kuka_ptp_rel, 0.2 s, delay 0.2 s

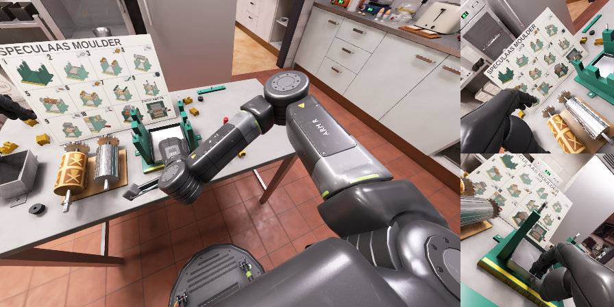R joints 99 16 -111 123 21 -97 113, 482 0 835, 43 -1 -90, 90 1 43, 0, tips 15 42 123, 23 57 126, 7 57 126, -10 43 56, -22 42 51. L joints 121 64 -89 110 84 -76 38, 511 271 1015, 0 0 -100, -98 19 0, 96, tips 15 12 123, 21 -106 124, 4 -106 125, -13 -107 122, -28 -104 102. Torso joints 191. Base. Camera 141 -31 1266, 53 -29 -80, -40 -91 6

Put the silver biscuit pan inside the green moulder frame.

R: GRIP(14.7)
R: SET_thumb({thumb_x 0.0, thumb_y -9.2, thumb_z 0.8})
R: SET_index({index_x 0.1, index_y 7.0, index_z -0.1})
R: SET_middle({middle_x 0.1, middle_y 7.0, middle_z -0.1})
R: SET_ring({ring_x 0.1, ring_y -1.2, ring_z 4.0})
R: SET_little({little_x -0.3, little_y 0.0, little_z 2.1})
